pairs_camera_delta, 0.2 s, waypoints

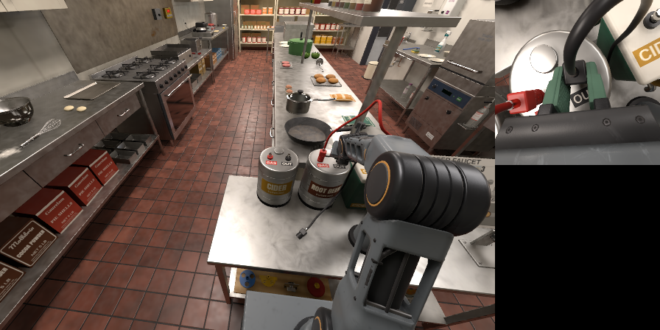R 376 -38 739, 30 12 95, 91 27 -32, 24. Base. Camera 1528, 0 -74 -67

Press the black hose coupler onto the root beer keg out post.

position x=+0 y=+10 z=+10 rotation rx=-1.0 ry=-0.2 rz=+0.3 grip=-24 | base forward=+0 left=+0 turn_left=+0.0
